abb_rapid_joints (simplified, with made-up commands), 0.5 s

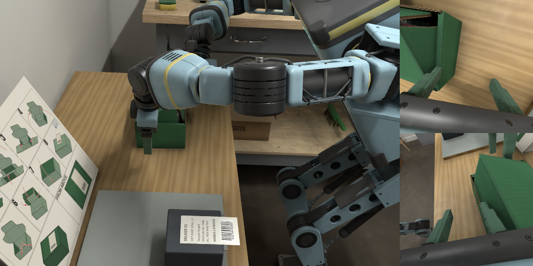R joints 114 40 -93 111 100 -37 -27, 475 0 824, 2 76 -65, 100 -3 0, 53. L joints 132 34 -112 84 -69 62 42, 594 160 797, 2 -28 -96, 1 96 -28, 91. Torso joints 309. Base. Camera 496 1166 1450, -3 -84 -54, -100 0 5
T_ROB_R: MoveAbsJ [113.6,39.5,-93.0,111.2,99.7,-37.3,-26.7], v10, fine, tool0;
T_ROB_R: g_MoveTo 53.2;
T_ROB_L: MoveAbsJ [132.0,34.3,-111.8,84.0,-69.0,61.9,42.3], v10, fine, tool0;
T_ROB_L: g_MoveTo 90.8;
Set_torso [308.7];
Set_base [0.0,0.0,0.0];

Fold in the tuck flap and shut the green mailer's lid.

T_ROB_R: MoveAbsJ [112.7,39.1,-92.6,109.9,101.0,-37.6,-28.8], v20, fine, tool0;
T_ROB_R: g_MoveTo 6.6;
T_ROB_L: MoveAbsJ [131.6,32.8,-113.3,83.2,-70.4,62.4,43.1], v20, fine, tool0;
T_ROB_L: g_MoveTo 90.0;
